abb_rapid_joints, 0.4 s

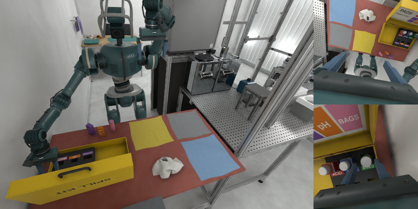R joints 48 35 -20 54 40 -82 -6, 607 -450 125, 27 -1 -96, -1 -100 1, 51. L joints 152 10 -132 61 -27 105 -145, 445 111 606, 0 0 -100, 0 -100 0, 110. Torso joints 480. Base. Camera 1117 -89 843, -75 26 -60, 30 95 4
T_ROB_R: MoveAbsJ [48.3,35.3,-20.2,54.1,40.0,-82.4,-6.1], vmax, fine, tool0;
T_ROB_R: g_MoveTo 51.0;
T_ROB_L: MoveAbsJ [152.3,9.7,-132.4,60.6,-27.3,104.5,-145.2], vmax, fine, tool0;
T_ROB_L: g_MoveTo 110.0;
Set_torso [480.1];
Set_base [0.0,0.0,0.0];

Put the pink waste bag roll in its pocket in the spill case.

T_ROB_R: MoveAbsJ [40.0,40.1,-17.0,72.5,42.9,-90.7,1.0], vmax, fine, tool0;
